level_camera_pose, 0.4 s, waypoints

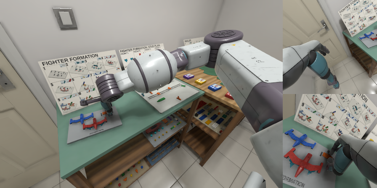R -183 429 429, 0 100 2, -41 -2 91, 4, tips 24 41 133, 27 75 135, 9 55 79. L -489 202 23, 0 100 0, 55 0 -83, 119, tips 22 14 152, 30 -130 154, 6 -130 154. Base. Head -34 36. Camera 445, 0 58 81, 100 0 0
R454607357500600502459498591004t500500500i500500500m500500500 L378550256500600500555500417119t500500500i500500500m500500500 B500500500 E500500

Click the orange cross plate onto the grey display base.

R453607357500600501458500591004t500501500m500499513 E501500
